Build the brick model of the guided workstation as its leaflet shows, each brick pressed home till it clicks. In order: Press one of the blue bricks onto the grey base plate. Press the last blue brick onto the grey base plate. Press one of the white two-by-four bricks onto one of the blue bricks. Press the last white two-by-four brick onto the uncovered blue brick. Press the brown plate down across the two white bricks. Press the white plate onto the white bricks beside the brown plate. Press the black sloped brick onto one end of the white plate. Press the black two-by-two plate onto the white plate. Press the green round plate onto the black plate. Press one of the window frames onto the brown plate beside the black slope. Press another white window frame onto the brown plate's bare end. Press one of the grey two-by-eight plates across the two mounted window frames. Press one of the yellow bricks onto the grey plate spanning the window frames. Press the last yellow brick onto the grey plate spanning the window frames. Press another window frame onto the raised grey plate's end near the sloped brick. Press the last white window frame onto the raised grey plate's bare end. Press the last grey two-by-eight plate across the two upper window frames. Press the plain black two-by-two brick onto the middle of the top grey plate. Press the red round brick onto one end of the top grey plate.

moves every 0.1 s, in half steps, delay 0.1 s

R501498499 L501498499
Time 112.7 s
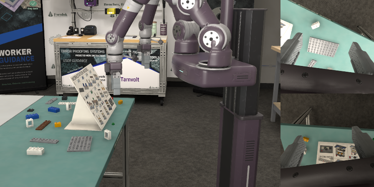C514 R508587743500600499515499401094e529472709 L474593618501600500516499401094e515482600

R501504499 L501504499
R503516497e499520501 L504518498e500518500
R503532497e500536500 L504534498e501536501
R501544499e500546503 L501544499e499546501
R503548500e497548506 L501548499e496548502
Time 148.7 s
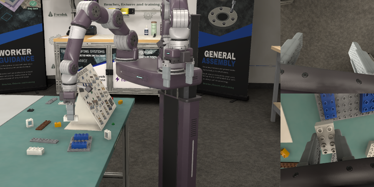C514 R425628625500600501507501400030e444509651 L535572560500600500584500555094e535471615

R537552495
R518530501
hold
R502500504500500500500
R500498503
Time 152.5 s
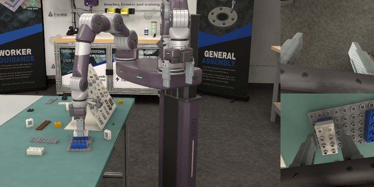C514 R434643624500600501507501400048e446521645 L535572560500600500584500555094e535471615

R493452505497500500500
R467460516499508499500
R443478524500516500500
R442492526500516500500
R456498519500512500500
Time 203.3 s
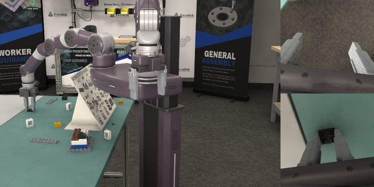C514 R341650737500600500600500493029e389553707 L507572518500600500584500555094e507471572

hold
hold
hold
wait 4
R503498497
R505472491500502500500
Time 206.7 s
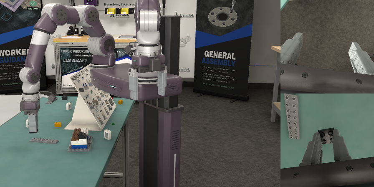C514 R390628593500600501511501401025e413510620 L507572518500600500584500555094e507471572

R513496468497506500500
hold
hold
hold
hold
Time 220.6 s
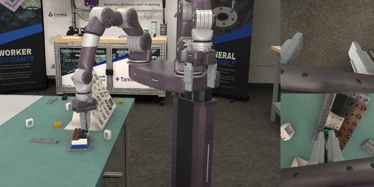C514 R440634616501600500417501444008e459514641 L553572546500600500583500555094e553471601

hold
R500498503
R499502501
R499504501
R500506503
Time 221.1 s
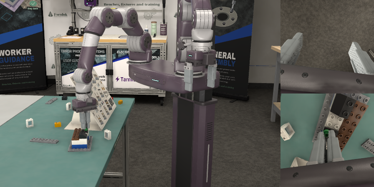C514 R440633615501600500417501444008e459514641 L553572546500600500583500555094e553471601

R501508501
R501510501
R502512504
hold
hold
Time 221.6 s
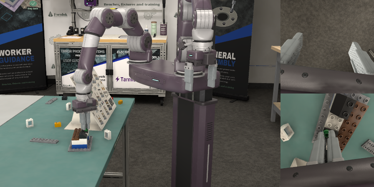C514 R440634615501600499417500444008e459514640 L553572546500600500583500555094e553471600

R502506504
R502500504
hold
hold
hold
R501502501
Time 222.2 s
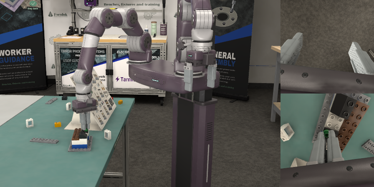C514 R440634615501600500417501444008e459514640 L553572546500600500583500555094e553471601

R501508501
R500510503
R500510503
R500510503
hold
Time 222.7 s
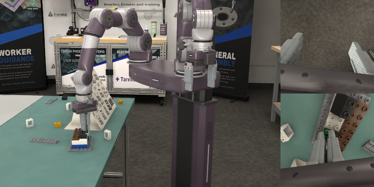C514 R440635615501600500417501444008e459515640 L553572546500600500583500555094e553471601

R501504501
R501498501
R500496503
hold
hold
R501498501
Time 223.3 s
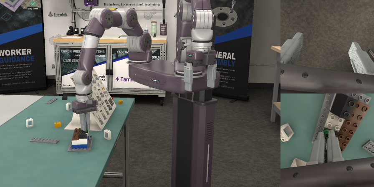C514 R440635616501600500417501444008e459515640 L553572546500600500583500555094e553471601

R501498501500500500540
hold
hold
hold
R500494503
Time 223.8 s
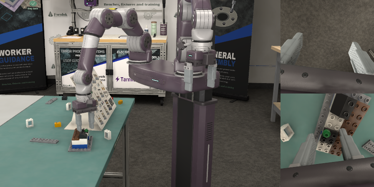C514 R440635615501600500417501444048e459515640 L553572546500600500583500555094e553471601

R500464503
R500430506500502503500
R502400518500504503500
R506386535500506500500
R512400565501506499500
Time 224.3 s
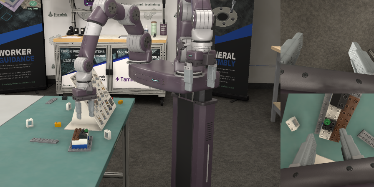C514 R441618618500600500416499445048e462504645 L553572546500600500583500555094e553471601

R515422594501506499500
R517456618501508499500
R521482632501508499500
R524496635503508500500
R524500638503510500500e513478572
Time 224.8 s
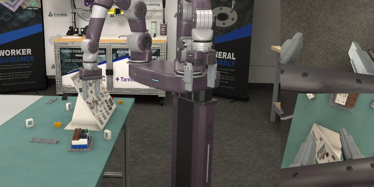C514 R445605645500600499413499451048e469486665 L553572546500600500583500555094e553471600

R524500635503510500500e512486573
R522500633503510500500e510486569
R522500636503510500500e509488570
R522502636504510498500e502490569
R522500636504510498500e501492571
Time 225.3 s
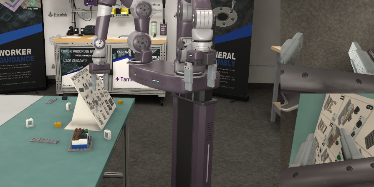C514 R451605681500600498409499459048e472481685 L553572546500600500583500555094e553471601

R524500638504510498500e505494575
R524500638506510500500e511498577
R525500636506508500500
R524498638504508498500
R522498636504506498500
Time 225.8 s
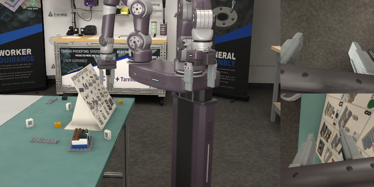C514 R457605716500600498405499468048e473480706 L553572546500600500583500555094e553471600

R518500638504508498500
R514500637504510498500
R504498639506510497500
R491500635506510497500
R480508633504508498500
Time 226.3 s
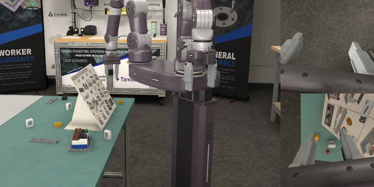C514 R459605751500600498403499476048e477484725 L553572546500600500583500555094e553471600

R472520626503508500500
R473554605503508500500
R477588579504508498500
R485604549
R493604526504504501500
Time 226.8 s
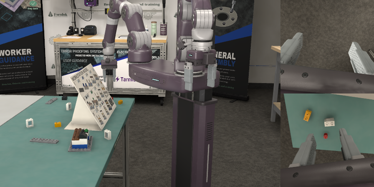C514 R453619779501600499402501483048e471500745 L553572546500600500583500555094e553471600

R498584509503504503500
R499560501
R500532500
hold
hold
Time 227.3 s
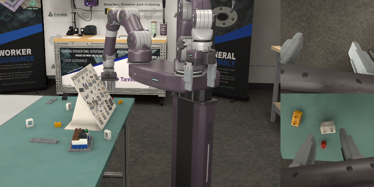C514 R452636781500600499401500485048e467516753 L553572546500600500583500555094e553471600

hold
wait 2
R500498497
R500498494
hold
hold
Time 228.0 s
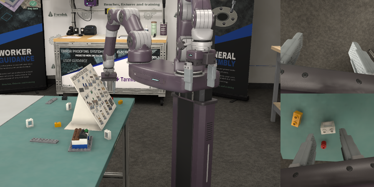C514 R452636780500600500401500485048e467516753 L553572546500600500583500555094e553471600

hold
R500510497500508500500
R497524494501514499500
R497532494501512499500
R500534497
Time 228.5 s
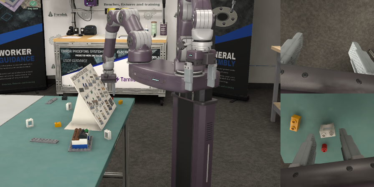C514 R452640780501600500400501491048e466518754 L553572546500600500583500555094e553471600

R501526499
R501512499
hold
hold
hold
R500500497500500500460
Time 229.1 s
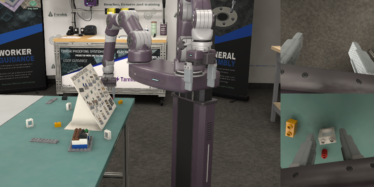C514 R452644780501600500400501492048e465523755 L553572546500600500583500555094e553471600

R499500499500500500460
R500498500500500500469
hold
R501480499
R501446496
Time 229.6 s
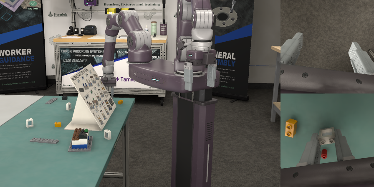C514 R452645780501600500400501492031e465523755 L553572546500600500583500555094e553471600

R501412493
R501384487
R501372472
R502374453
R502396426497500500500
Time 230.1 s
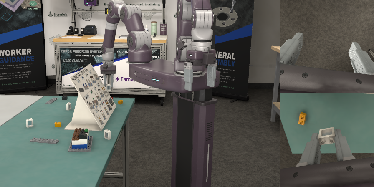C514 R452621777500600501400500492031e469503746 L553572546500600500583500555094e553471600

R502432397
R502466375
R502488367
R502496364
R503500363
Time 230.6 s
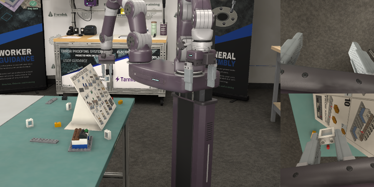C514 R452605750500600501400500492031e473485725 L553572546500600500583500555094e553471600

R504500361
R503500360
R503500360
R502500358
R499500361
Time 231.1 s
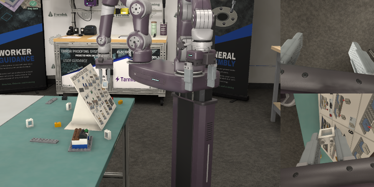C514 R453604713500600502400501492031e472480704 L553572546500600500583500555094e553471600

R495502360
R489500358
R483500358
R478500361
R473500363
